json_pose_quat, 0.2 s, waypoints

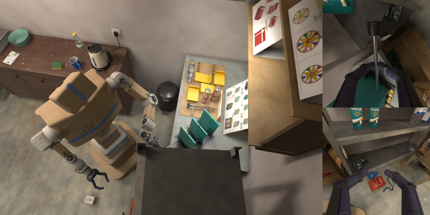R 333 -251 791, 85 11 -52, 17 -98 6, 40, tips 0 -29 146, 0 28 147. L 485 207 886, 66 18 -73, -75 14 -65, 2, tips 0 10 145, 0 -9 146. Base. Camera 724 -36 2306, -31 31 -90, 72 69 -1
{"right": {"position": [0.333, -0.251, 0.791], "rotation": [0.016, -0.868, -0.087, -0.489], "gripper": 0.040, "thumb": [0.000, -0.029, 0.146], "index": [0.000, 0.028, 0.147]}, "left": {"position": [0.485, 0.207, 0.886], "rotation": [0.324, -0.634, 0.681, -0.173], "gripper": 0.002, "thumb": [0.000, 0.010, 0.145], "index": [0.000, -0.009, 0.146]}, "base": [0.000, 0.000, 0.000]}

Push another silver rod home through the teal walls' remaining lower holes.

{"right": {"position": [0.334, -0.252, 0.791], "gripper": 0.039, "thumb": [0.000, -0.028, 0.145], "index": [0.000, 0.028, 0.146]}, "left": {"position": [0.490, 0.205, 0.880], "rotation": [0.343, -0.638, 0.672, -0.154], "gripper": 0.000, "thumb": [0.000, -0.003, 0.139], "index": [0.000, 0.009, 0.136]}}
